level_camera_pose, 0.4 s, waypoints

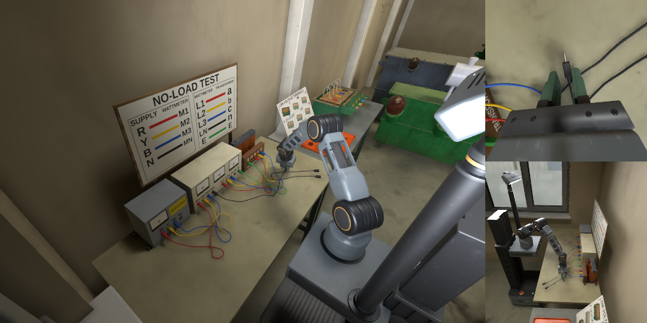R 260 838 1021, 17 93 33, 88 1 -48, 22. Base. Camera 872, 1 62 78, 100 -2 0
R565709505517593533588501452022 B500500500

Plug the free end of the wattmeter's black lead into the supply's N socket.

R565713505517593533587501451022
